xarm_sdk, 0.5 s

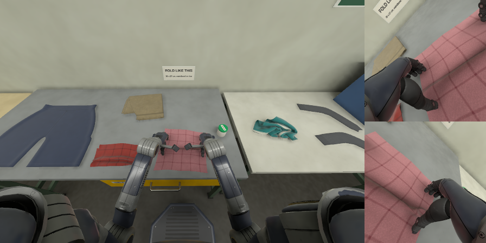R 449 -113 864, 4 -1 -100, 100 -3 4, 87, tips 15 -5 124, 21 96 126, 4 97 125, -13 98 122, -28 95 107. L 455 104 862, 4 -1 -100, -99 12 -4, 81, tips 15 0 125, 21 -95 126, 4 -96 126, -12 -95 122, -27 -92 108. Base. Head 0 50. Camera 110 1 1492, 64 0 -77, 0 -100 0
right.set_servo_cartesian([449.2, -113.3, 864.1, 177.9, 0.4, 88.3])
right.set_gripper_position(768)
right.move_thumb(15.1, -4.8, 123.9)
right.move_index(21.3, 96.4, 125.5)
right.move_middle(4.0, 97.5, 125.1)
right.move_ring(-12.9, 97.9, 122.0)
right.move_little(-27.8, 95.3, 106.9)
left.set_servo_cartesian([454.8, 103.6, 862.1, -177.7, 0.0, -96.6])
left.set_gripper_position(714)
left.move_thumb(15.1, 0.3, 124.8)
left.move_index(21.0, -94.9, 125.7)
left.move_middle(4.1, -95.8, 125.6)
left.move_ring(-12.0, -94.7, 122.0)
left.move_little(-27.1, -92.5, 108.0)
base.move(0.0, 0.0, 0.0)
head.move(0.1, 49.8)

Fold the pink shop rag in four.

right.set_servo_cartesian([437.2, -114.8, 857.7, 178.0, 0.0, 88.8])
right.set_gripper_position(489)
right.move_thumb(15.2, 9.7, 124.2)
right.move_index(21.3, 78.3, 125.5)
right.move_middle(4.1, 78.9, 125.0)
right.move_ring(-12.9, 79.9, 122.0)
right.move_little(-27.7, 80.5, 109.4)
left.set_servo_cartesian([456.3, 101.6, 858.3, -177.8, 0.0, -97.0])
left.set_gripper_position(571)
left.move_thumb(15.3, -11.9, 124.6)
left.move_index(20.9, -86.7, 125.8)
left.move_middle(4.1, -88.0, 125.3)
left.move_ring(-12.5, -89.4, 122.0)
left.move_little(-27.2, -90.3, 108.6)
base.move(0.0, 0.3, 0.0)
